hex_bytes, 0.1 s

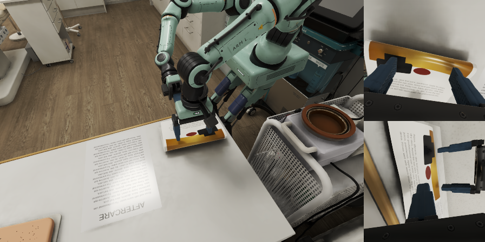R -14 476 488, 31 36 -88, 12 -93 -34, 0. L 22 462 371, 1 100 -1, -97 0 -26, 94. Camera 1308, -2 74 67, 100 3 0

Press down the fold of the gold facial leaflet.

800807803800800800FFF82B7FD86B800800800000
